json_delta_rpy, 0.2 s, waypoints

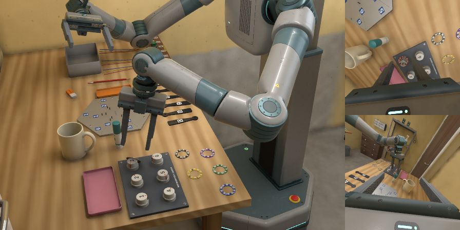R 662 -81 253, 8 97 -23, 96 -1 30, 128. L 647 285 81, 23 0 -97, -85 50 -20, 62. Camera 927 1258 840, -32 -77 -55, -91 40 -3

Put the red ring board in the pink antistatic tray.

{"right": {"position": {"x": -0.3, "y": 0.3, "z": -0.1}}, "left": {"position": {"x": -1.1, "y": -1.0, "z": -7.4}, "rotation": {"roll": 2.0, "pitch": 0.4, "yaw": -2.7}}}
